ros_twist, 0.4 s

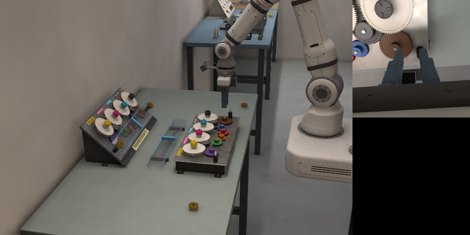R 431 -66 117, 0 0 -100, 5 -100 0, 23. Base. Camera 105 1619 823, 28 -87 -41, -96 -29 -3

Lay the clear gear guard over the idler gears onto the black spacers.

twist: {linear: {x: 0.164, y: 0.155, z: 0.019}, angular: {x: 0.00, y: 0.00, z: 0.00}}
gripper: {position: 0.023}
cmd_vel: {linear: {x: 0.000, y: 0.000}, angular: {z: 0.000}}
